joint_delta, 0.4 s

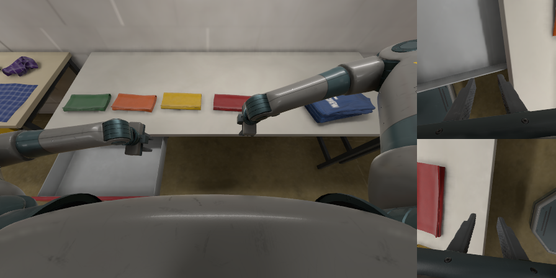R joints 86 36 -119 128 49 -72 16, 504 -163 930, 29 -1 -96, -96 4 -29, 45. L joints 48 62 -83 136 38 -79 -14, 432 291 896, 29 0 -96, 96 -3 29, 47. Torso joints 840. Base. Head 0 62. Camera 119 1 1546, 47 0 -88, 0 -100 0

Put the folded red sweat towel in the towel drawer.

R526513497410597569387500 L565347523388604428484500 B500500500
